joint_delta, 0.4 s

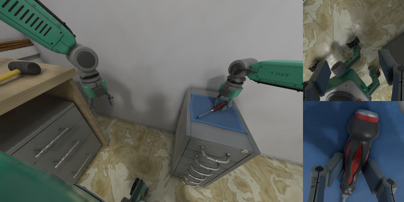R joints 103 14 62 61 113 76 -98, 643 -156 640, 0 -1 -100, -65 -76 0, 30. L joints 167 21 -4 134 -35 -35 90, 338 361 707, 0 0 -100, 93 -36 0, 69. Torso joints 11. Base. Head 23 40. Camera 120 34 1024, 70 30 -65, 39 -92 0

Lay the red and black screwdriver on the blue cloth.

R498501502498503500497527 B500500500
